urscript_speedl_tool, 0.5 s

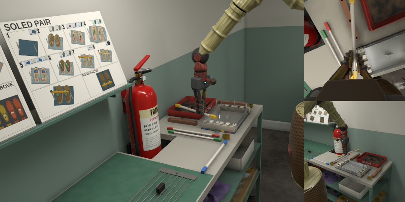R 200 543 1392, -2 100 1, 78 1 62, 11. Base. Camera 645, -3 32 95, 100 9 0

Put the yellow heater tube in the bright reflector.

speedl(in_tool([-0.053, 0.122, -0.035, -0.01, 0.01, 1.19]), a=5)
rq_move(241)
set_base([0.000, 0.000, 0.000])
